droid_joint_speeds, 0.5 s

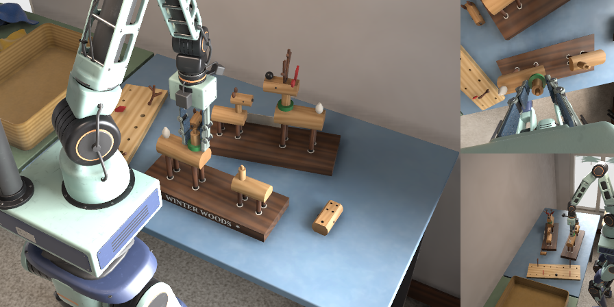R joints 32 20 29 137 -21 29 14, 340 -29 187, -4 0 -100, 2 -100 0, 41. Torso joints 424. Base. Camera -602 -708 1208, 63 38 -68, 51 -86 -2

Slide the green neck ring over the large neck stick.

[-0.03, 0.03, -0.03, 0.00, -0.04, -0.04, 0.03, 0.78, 0.000, 0.000, 0.000, 0.000]
